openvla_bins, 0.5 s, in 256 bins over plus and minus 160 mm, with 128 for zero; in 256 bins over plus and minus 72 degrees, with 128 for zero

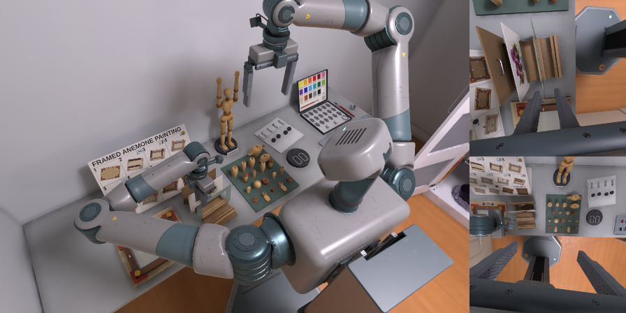R 98 -187 864, -4 65 76, 88 -33 33, 128. L -131 172 1097, -2 68 73, 63 58 -52, 29. Base. Camera 1132, 5 -65 -76

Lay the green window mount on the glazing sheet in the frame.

128 128 128 128 128 128 255 142 124 131 130 126 129 58 128 128 128
